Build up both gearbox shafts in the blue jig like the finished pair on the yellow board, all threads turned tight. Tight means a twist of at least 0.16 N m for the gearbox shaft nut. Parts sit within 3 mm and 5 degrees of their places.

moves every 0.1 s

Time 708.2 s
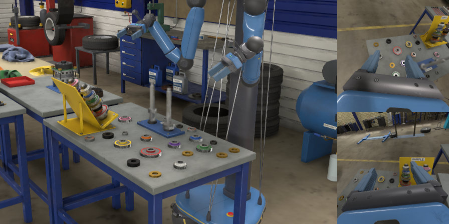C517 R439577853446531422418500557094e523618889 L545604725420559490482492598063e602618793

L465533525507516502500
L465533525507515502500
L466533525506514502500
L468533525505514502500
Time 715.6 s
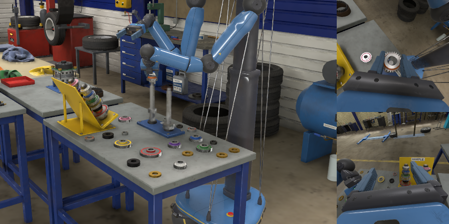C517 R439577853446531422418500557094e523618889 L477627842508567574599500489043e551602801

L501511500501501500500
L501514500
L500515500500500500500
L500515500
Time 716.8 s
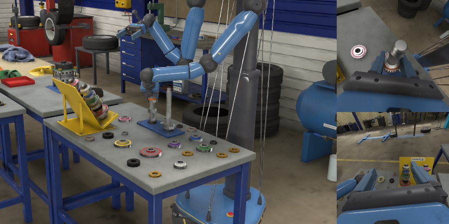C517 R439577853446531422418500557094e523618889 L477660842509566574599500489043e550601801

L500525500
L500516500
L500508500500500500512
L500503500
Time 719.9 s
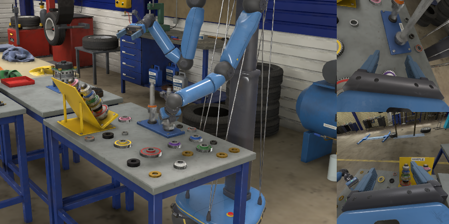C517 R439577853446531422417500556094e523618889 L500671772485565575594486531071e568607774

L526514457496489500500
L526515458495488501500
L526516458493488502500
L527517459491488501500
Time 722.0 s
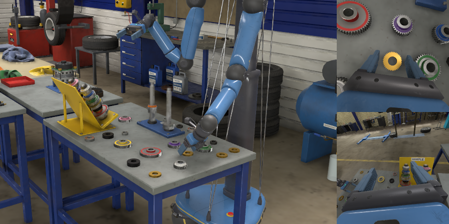C517 R439577853446531422418500557094e523618889 L521697738461577550578500562071e580608766

L500502500
hold
hold
L500500500500500499460
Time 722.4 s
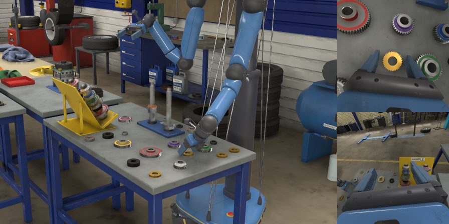C517 R439577854446531422418500557094e523618889 L521697738461578550578500562071e580608765

L500500500500500499460
L500499500500500500460
hold
L501500500500500500460
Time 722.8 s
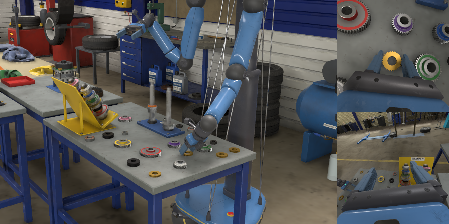C517 R439577853446531422418500557094e523618889 L521697738461578550578499562052e580608765

L500500500500500500490
L500500500500500500490
L500500500500500500490
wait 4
L500492500
L500484501
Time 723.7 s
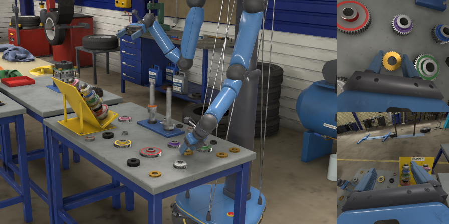C517 R439577853446531422418500557094e523618889 L521695738461578549578499562052e581608766

L497480505500504500500
L493478511500507500500
L487474520500511500500
L483472527501515501500
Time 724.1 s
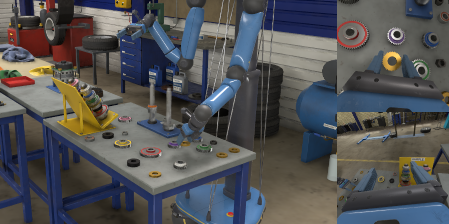C517 R439577853446531422418500557094e523618889 L517685744468578554586500551052e581611772

L480471532501516501500
L478470536501515500500
L478470538500513500500
L478471538500512500500
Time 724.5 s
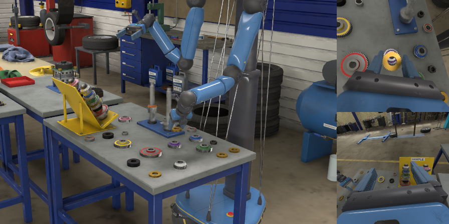C517 R439577853446531422418500557094e523618889 L508672760480578559595500532052e578612777

L478472538501511500500
L478472538501510500500
L478472538501508500500
L478472539501507501500
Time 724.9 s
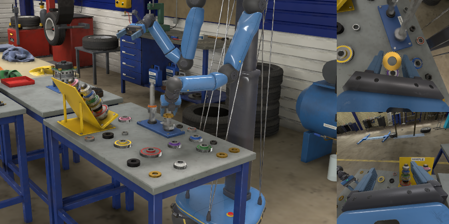C517 R439577853446531422418500557094e523618889 L498660777489578562598499518052e572611782

L479473540501506501500
L481473541500505500500
L481473541500504500500
L481473541501503500500
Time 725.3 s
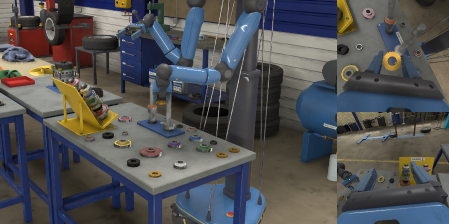C517 R439577854446531422418500557094e523618889 L489648795494578562599500511052e567610787

L483474541501502500500
L484474542500502500500
L486475544
L488477546
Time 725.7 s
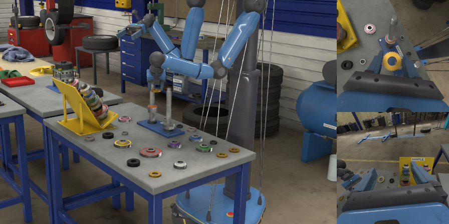C517 R439577853446531422418500557094e523618889 L482637814495578562600499508052e562608792

L489479547
L491481547501499501500
L493485544501497501500
L494490540501497500500
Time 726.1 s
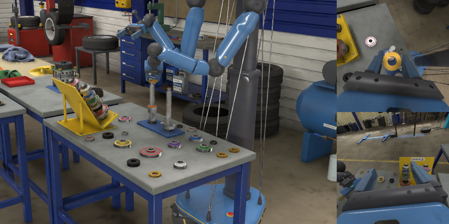C517 R439577854446531422418500557094e523618889 L478630834493578563599500511052e559607799

L495495532500497500500
L497500523500497500500
L499503512
L500505503
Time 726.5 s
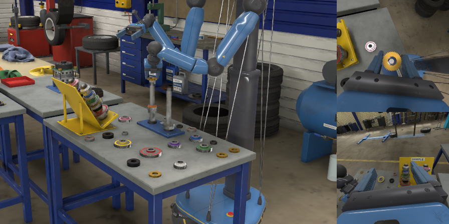C517 R439577854446531422418500557094e523618889 L476631842491578562599500514052e558607803

hold
hold
hold
hold
L501506501500499500500
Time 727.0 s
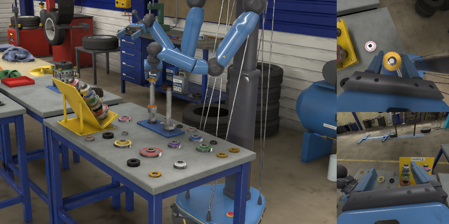C517 R439577853446531422418500557094e523618889 L476631842491578562599500514052e559607803

L501511501
L501513501
L500513500
L500514500
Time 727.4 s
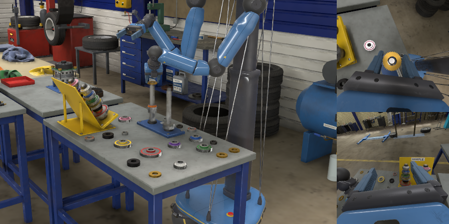C517 R439577854446531422418500557094e523618889 L477637842491578562599500515052e560608803

L500514499
L500516500
L500519500
L501526500
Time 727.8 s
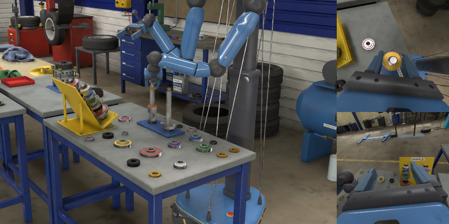C517 R439577854446531422418500557094e523618889 L476644843491578562599500515052e561608803

L501532499
L500535500
L500535500
L500529500
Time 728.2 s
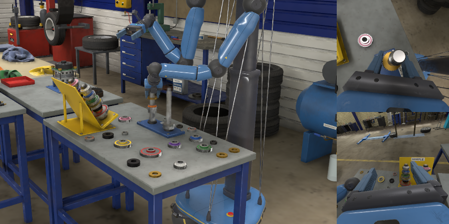C517 R439577853446531422418500557094e523618889 L477659843491577563599499515052e562609803

L500521500
L501513500
L501507500500500500512
L500503500
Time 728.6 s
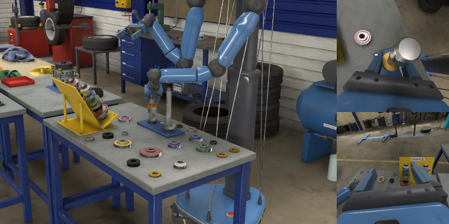C517 R439577854446531422418500557094e523618889 L477666843491578562599500515052e561608803

hold
hold
hold
hold
L501493495
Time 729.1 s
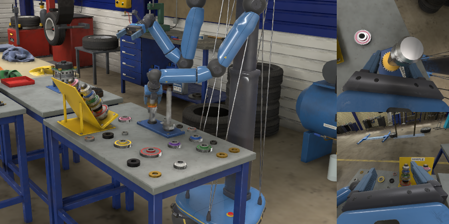C517 R439577854446531422418500557094e523618889 L476666843491577563599500515064e561608803

L502487489
L502483485
L502482483500499500500
L499487479501496497500
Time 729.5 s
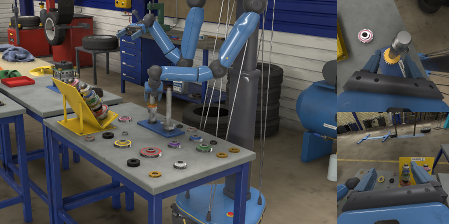C517 R439577854446531422417500557094e523618889 L477659836490578562599500516064e563609801

L497495475502492494500
L495500467503488494500
L495502461503485494500
L496505457504483495500
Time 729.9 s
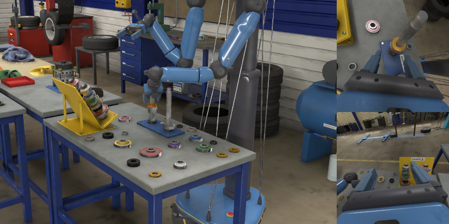C517 R439577854446531422418500557094e523618889 L476659823486576564594490532064e563609796

L497507456504482497497
L498509456503482498500
L498509456502482499497
L498511456502482500497
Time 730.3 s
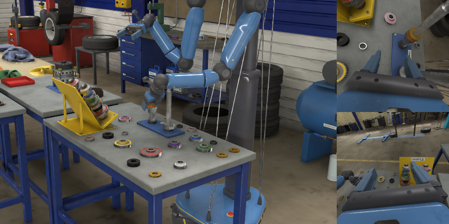C517 R439577853446531422417500557094e523618889 L475662805474573563584485553064e567610791

L498511457502482501500
L499511457502481502500
L500512457501481502500
L500512457500482502500
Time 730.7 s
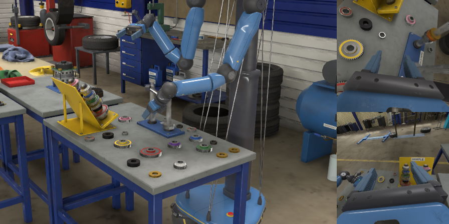C517 R439577853446531422417500557094e523618889 L474667784454571554563484576061e572612787

L500512457499482503500
L501513458499482503500
L501513458499482503500
L501513458498482503500
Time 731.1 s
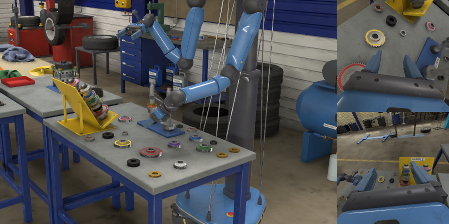C517 R439577854446531422418500557094e523618889 L475673765438568538541487590061e576613784

L502515458497482503500
L503516458496482502500
L503516460495482502500
L503516464494483502500
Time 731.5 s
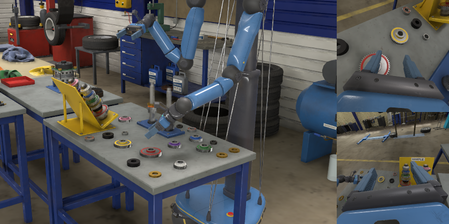C517 R439577853446531422418500557094e523618889 L476679749429568520519492598061e578613783

L504517469494485501500
L503517478496489501500
L502515487497493500500
L501511494
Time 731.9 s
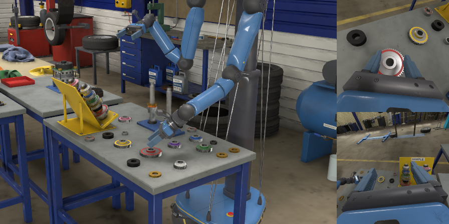C517 R439577853446531422418500557094e523618889 L477687736426567500499499600061e577612781

L500507498499499500500
hold
hold
L500500501
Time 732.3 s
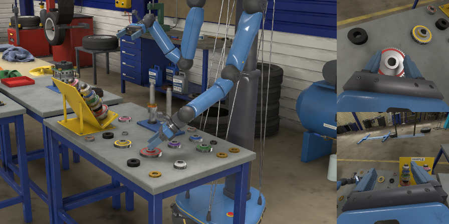C517 R439577853446531422418500557094e523618889 L477689736426567498498500600061e576612781

hold
L500501500
L499505500
L499509501
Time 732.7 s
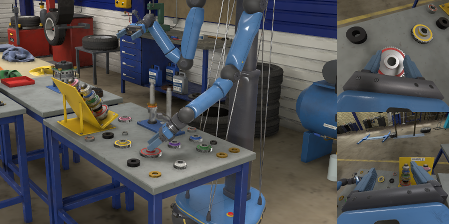C517 R439577854446531422418500557094e523618889 L477691736426567499498500600061e575611780

L500508501
L501506500
hold
hold
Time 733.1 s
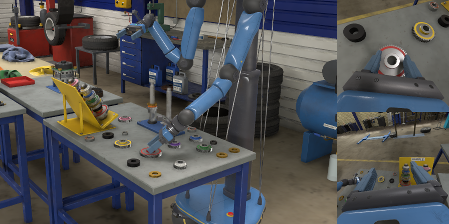C517 R439577853446531422418500557094e523618889 L477693736426567499498500600061e574611779

hold
L500500500500500500460
L500500500500500500460
L500500500500500500460
L500500500500500500460
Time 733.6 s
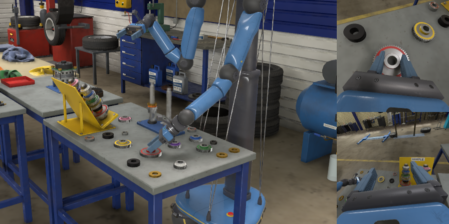C517 R439577853446531422418500557094e523618889 L477693736426567498498500600043e574611779

L500500500500500500490
L500500500500500500490
L500500500500500500490
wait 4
L500493500
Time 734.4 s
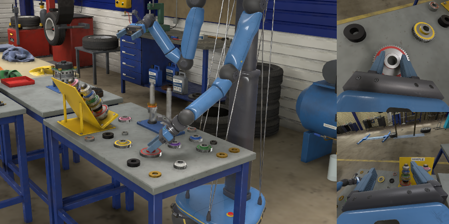C517 R439577854446531422418500557094e523618889 L477693736426567498498500600043e573610779

L500486501500501500500
L498477503500503501500
L500471508500505502500
L503467515500508501500
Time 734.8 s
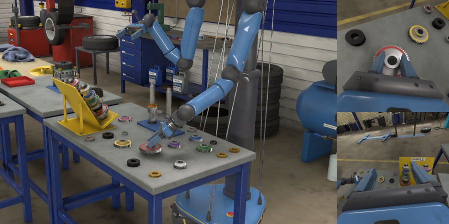C517 R438577853446531422418500557094e523618889 L477686738426567502502499600043e578613782

L505462521500511501500
L505458527499513501500
L505457532499514501500
L506456535500514501500
